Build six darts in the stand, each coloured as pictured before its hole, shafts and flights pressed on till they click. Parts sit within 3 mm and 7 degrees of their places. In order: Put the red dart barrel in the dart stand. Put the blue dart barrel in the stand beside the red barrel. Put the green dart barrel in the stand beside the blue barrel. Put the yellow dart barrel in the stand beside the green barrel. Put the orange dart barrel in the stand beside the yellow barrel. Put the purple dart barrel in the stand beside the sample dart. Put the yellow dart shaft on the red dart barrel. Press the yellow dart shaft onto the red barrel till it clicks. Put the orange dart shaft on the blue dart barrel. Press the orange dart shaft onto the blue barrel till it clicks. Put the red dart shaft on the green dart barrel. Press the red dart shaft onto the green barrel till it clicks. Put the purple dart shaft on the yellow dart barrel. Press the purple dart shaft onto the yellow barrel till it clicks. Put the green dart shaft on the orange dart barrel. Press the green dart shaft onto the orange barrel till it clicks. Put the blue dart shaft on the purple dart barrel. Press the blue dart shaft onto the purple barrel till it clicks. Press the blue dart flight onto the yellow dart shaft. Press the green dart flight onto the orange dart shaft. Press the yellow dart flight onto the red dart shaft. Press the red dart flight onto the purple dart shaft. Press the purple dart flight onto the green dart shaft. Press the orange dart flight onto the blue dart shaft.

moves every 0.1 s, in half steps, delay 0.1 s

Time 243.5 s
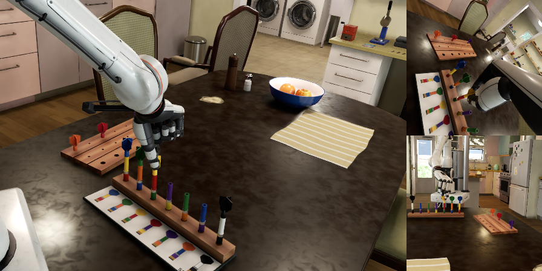C526 R479622462517598505502494600002t521549676i523581678m509564590r485561580l469560572e404497380

R500492497t501483500i499519499m499499510r500497510l501497508
R500486497t500491500i499511500m499500506l500499505
R499470498t500498501m500500504r500500505l500500504
R497456503i500499501m500500503r500500503l501500502
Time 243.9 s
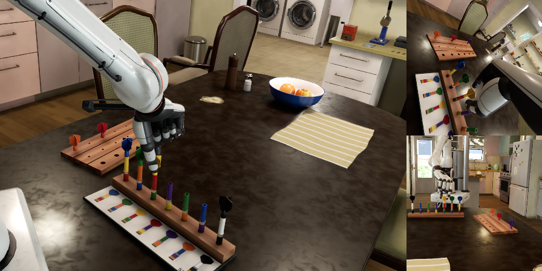C526 R479621461517598505502494600027t522533676i522600677m509561599r486558589l469556580e403497379

R487444519m500500503r500500503l501500502
R478444538499502498500m500500503l501500502
R463462561497506497500m500500503r500499502l500500502
R451486578499508498500m500500503
